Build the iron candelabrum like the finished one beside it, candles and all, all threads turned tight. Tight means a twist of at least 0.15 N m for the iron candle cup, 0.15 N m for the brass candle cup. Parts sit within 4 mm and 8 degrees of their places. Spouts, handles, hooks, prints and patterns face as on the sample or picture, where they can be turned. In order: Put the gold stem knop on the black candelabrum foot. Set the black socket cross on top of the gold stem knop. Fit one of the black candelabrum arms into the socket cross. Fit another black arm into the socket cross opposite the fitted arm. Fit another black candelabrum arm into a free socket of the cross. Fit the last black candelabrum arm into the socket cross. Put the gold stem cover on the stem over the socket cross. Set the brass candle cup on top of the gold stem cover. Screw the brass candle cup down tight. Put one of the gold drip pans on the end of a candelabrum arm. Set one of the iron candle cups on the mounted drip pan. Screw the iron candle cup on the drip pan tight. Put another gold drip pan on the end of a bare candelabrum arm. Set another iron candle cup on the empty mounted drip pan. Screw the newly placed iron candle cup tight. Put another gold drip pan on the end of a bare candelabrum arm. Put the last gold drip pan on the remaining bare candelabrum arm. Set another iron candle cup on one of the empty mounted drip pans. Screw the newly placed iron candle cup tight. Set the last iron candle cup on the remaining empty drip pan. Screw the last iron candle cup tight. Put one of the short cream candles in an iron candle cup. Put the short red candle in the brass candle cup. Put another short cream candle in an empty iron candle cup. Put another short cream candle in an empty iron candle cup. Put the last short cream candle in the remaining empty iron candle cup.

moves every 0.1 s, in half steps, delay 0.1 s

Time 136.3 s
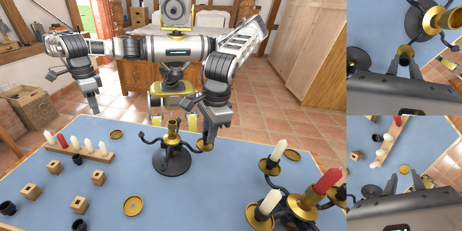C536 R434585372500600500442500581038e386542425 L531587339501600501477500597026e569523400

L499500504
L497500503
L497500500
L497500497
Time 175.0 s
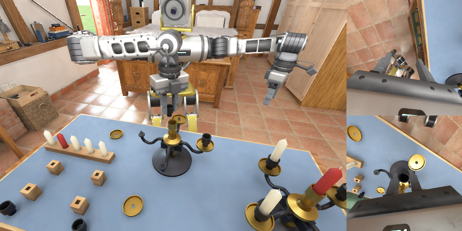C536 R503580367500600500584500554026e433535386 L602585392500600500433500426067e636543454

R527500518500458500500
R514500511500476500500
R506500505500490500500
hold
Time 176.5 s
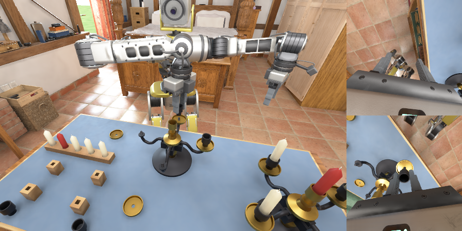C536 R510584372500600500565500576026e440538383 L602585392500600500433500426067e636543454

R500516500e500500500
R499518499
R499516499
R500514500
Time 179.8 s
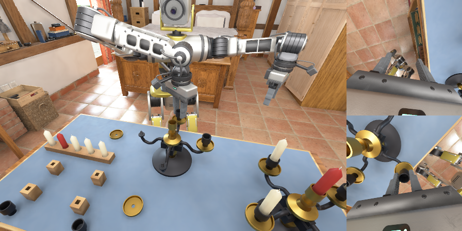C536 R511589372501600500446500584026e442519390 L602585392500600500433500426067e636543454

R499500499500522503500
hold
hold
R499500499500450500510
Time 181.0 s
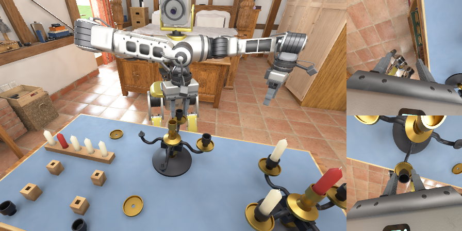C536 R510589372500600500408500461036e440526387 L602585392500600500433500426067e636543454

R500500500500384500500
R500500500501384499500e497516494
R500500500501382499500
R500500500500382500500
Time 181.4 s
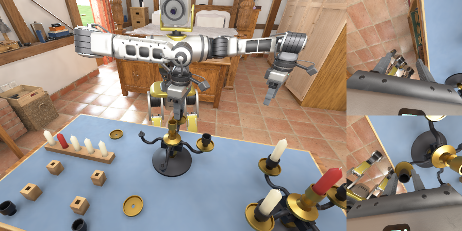C536 R510589372500600501462501408036e440530385 L602584392500600500433500426067e636543454

R500502500500384500500e501514496
R500500500500384500500
R500500500500384500500
R500500500500384500500e500514497
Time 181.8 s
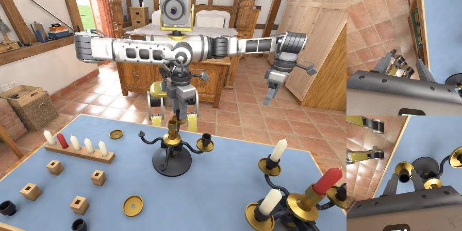C536 R510589372500600500558500419036e439534384 L602585392500600500433500426067e636543454

R500500500500384500500
R500500500500384500500
R500500500500384500500e500510497
R500500500501382499500
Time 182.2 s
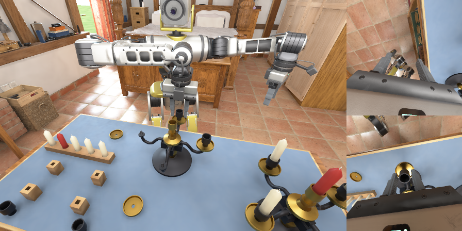C536 R510589372500600500598501483036e439538384 L602585392500600500433500426067e636544454

R500500500501382499500
R500502500500384500500e501510499
R500500500500400500464
R501500501500482500500
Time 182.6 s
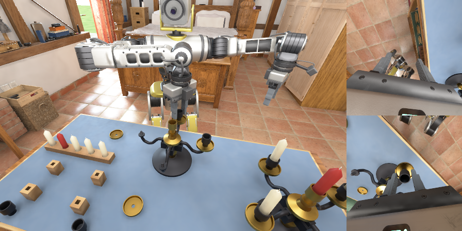C536 R510589372500600500568500573034e439540383 L602585392500600500433500426067e636543454

R500500500500572500500e499490501
R500500500500610500500
R500500500500616500500
R499500499499616501500e499482504
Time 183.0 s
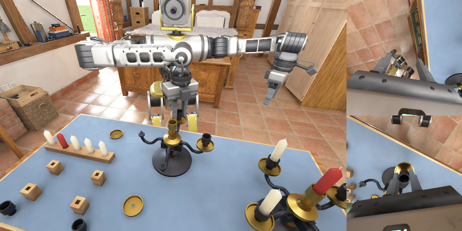C536 R510589372500600501595500531027e439539383 L602585392500600500433500426067e636543454

R499500499499616501500
R499498499499618501500
R499498499499618501500e499482504
R499498499499616501500
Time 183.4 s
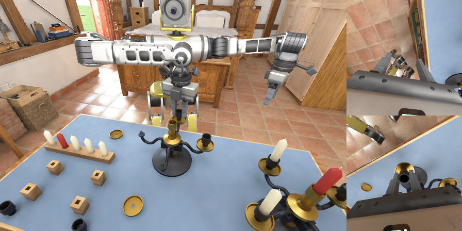C536 R510589372500600501584500445027e439536384 L602585392500600500433500426067e636543454

R499498499499616501500
R499498499499618501500e502482504
R499498499499618501500
R499498499500616503500e503480506
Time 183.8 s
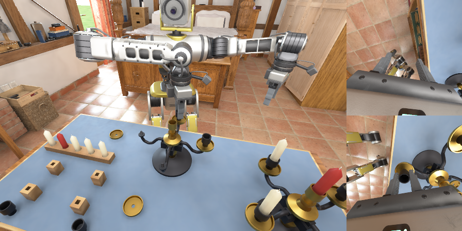C536 R511589372501600500510500400027e439533385 L602585392500600500433500426067e636543454

R497498500500616503500
R497498500499616501500e502478507
R499498501499616501500
R500498500501618501500e504478507
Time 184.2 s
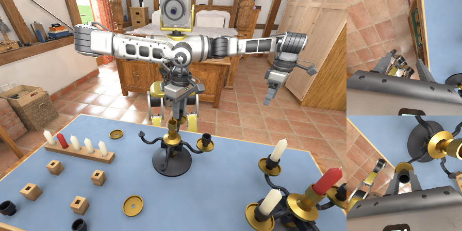C536 R510589372500600500429500430027e440529386 L602585392500600500433500426067e636543454

R500498500500616500500
R500498500499616501500
R500498500499616501500e507474510
R500498500500618500500
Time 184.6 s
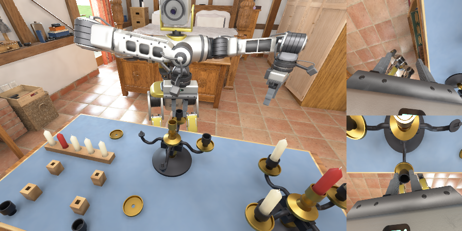C536 R510589372500600500401500511027e440525387 L602585392500600500433500426067e636543454

R500498500500618500500e506472511
R500498500499616501500
R500498500499608501500
R500498500500566500500
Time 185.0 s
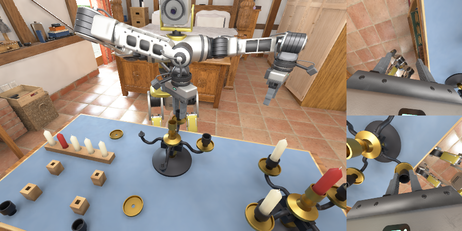C536 R510589372500600500438500578027e442519389 L602584392500600500433500426067e636543454

R500498500500522500500
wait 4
R500496500
hold
hold
R500496500500452500510e499504499
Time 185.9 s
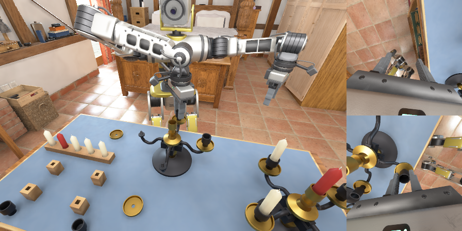C536 R510589372500600500463500593026e442518390 L602585392500600500433500426067e636543454

R500496500500402500500
R500496500500384500500
R500502500500384500500e495522490
R500504500500384500500
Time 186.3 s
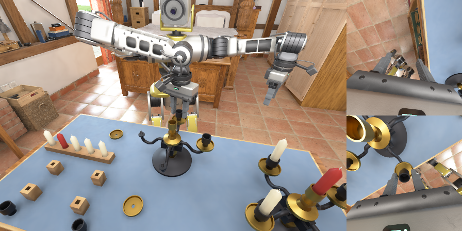C536 R510589372500600500412500547036e441521389 L602585392500600500433500426067e636543454

R499502501500382500500
R499502501500384500500e496520493
R500500500500384500500
R500500500500384500500
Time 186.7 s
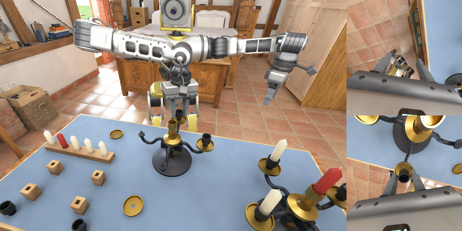C536 R510589372500600500408500461036e440526387 L602585392500600500433500426067e636543454

R500502500501384501500e498520493
R500500500501384501500
R500500500500382500500e498514496
R500500500500382500500
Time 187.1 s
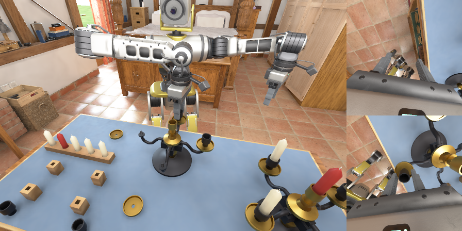C536 R510589372500600500473500404036e440531385 L602585392500600500433500426067e636543454

R500500500500384500500
R501500499501384499500e497514497
R500500500501384499500
R500500500500384500500
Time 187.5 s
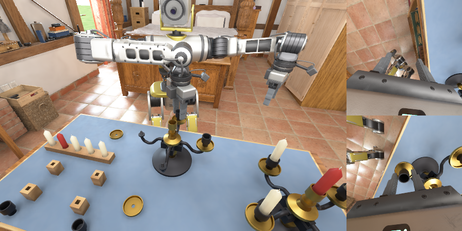C536 R510589372500600500549500413036e439534384 L602585392500600500433500426067e636543454

R500500500500384500500e500512497
R500500500500384500500
R500500500500384500500
R500500500500382500500e499508499
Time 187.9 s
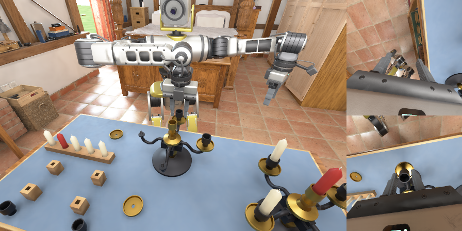C536 R510589372500600500600500494036e439537384 L602585392500600500433500426067e636543454

R500500500500382500500
R501500501500384500500
R501500501501400499464
R500500500500482500500e500498500
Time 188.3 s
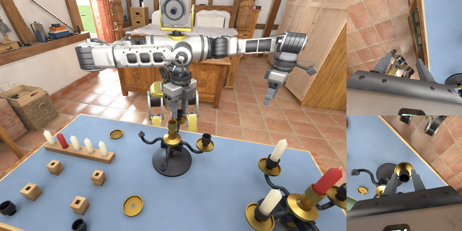C536 R510589372500600500568500573036e440540383 L602585392500600500433500426067e636543454

R500500500500570500500
R500500500500610500500
R500500500500618500500e500486503
R500500500500618500500
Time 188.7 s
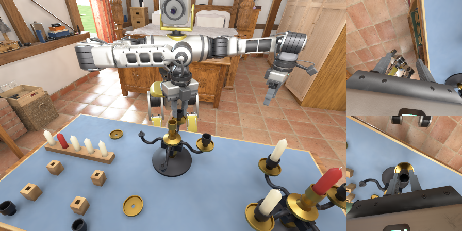C536 R510589372500600500595500531026e439540383 L602585392500600500433500426067e636543454

R500500500500616500500e500486503
R500500500499616501500
R500500500499616501500e503486503
R500500500500616500500
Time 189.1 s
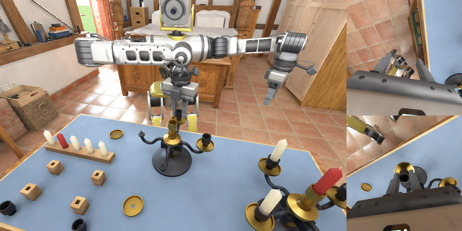C536 R510589372500600500584500445026e439537384 L602585392500600500433500426067e636543454

R500500500500616500500e502480504
R500500500501618501500
R500500500501618501500
R500500500501616501500e503482506
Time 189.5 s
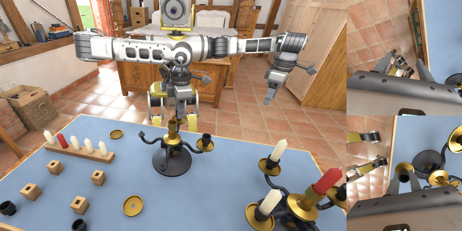C536 R510589372500600500510500400026e439533385 L602585392500600500433500426067e636543454

R500500500500616500500
R500500500500616500500
R500500500501616501500e506478505
R500500500501618501500
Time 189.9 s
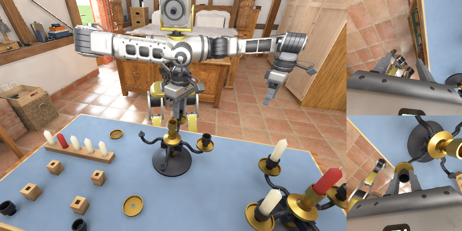C536 R510589372500600500429500430026e440530386 L602585392500600500433500426067e636544454

R500500500500618500500
R499500499500616500500e504480507
R499500499500616500500
R500500500500616500500e507476510
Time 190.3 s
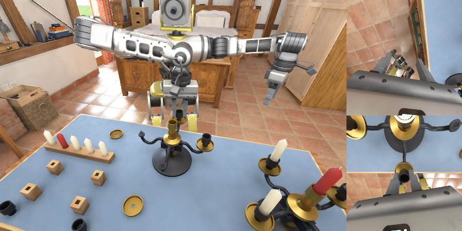C536 R510589372500600500401500511026e441525387 L602585392500600500433500426067e636543454

R500500500500616500500
R500498500500618500500
R499498499500610500500e509474511
R499498499500566500500
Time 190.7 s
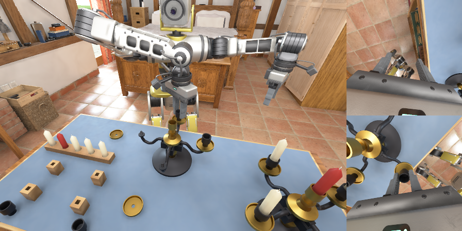C536 R510589372500600500446500584026e442520389 L602585392500600500433500426067e636544454

R499498499500522500500
hold
hold
R500500500500450500510
